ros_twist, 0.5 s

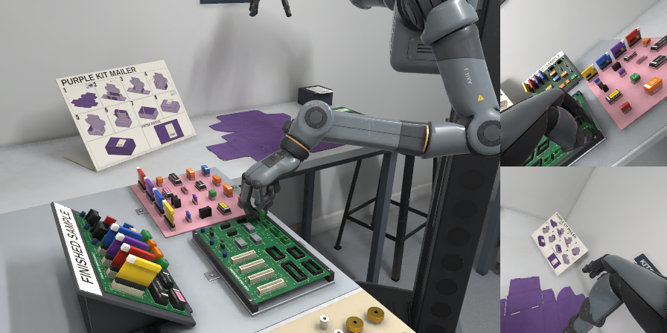R 506 -199 1239, 0 0 -100, 100 0 0, 96, tips 17 -13 122, 29 106 123, 6 107 125, -18 107 121. L 362 465 895, 6 3 -100, -72 -69 -6, 8, tips 16 -35 123, 25 -59 124, 6 -59 124, -14 -43 56. Base. Camera 159 1225 1342, 26 -88 -41, -96 -28 0

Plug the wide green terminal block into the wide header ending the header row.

right_twist: {linear: {x: 0.000, y: 0.000, z: 0.000}, angular: {x: 0.00, y: 0.00, z: 0.00}}
right_gripper: {position: 0.096}
right_thumb: {thumb_x: 0.000, thumb_y: 0.000, thumb_z: 0.000}
right_index: {index_x: 0.000, index_y: 0.000, index_z: 0.000}
right_middle: {middle_x: 0.000, middle_y: 0.000, middle_z: 0.000}
right_ring: {ring_x: 0.000, ring_y: 0.000, ring_z: 0.000}
left_twist: {linear: {x: 0.001, y: 0.000, z: 0.013}, angular: {x: 0.00, y: 0.00, z: 0.00}}
left_gripper: {position: 0.000}
left_thumb: {thumb_x: 0.000, thumb_y: 0.000, thumb_z: 0.000}
left_index: {index_x: 0.000, index_y: 0.000, index_z: 0.000}
left_middle: {middle_x: 0.000, middle_y: 0.000, middle_z: 0.000}
left_ring: {ring_x: 0.000, ring_y: 0.000, ring_z: 0.000}
cmd_vel: {linear: {x: 0.000, y: 0.000}, angular: {z: 0.000}}
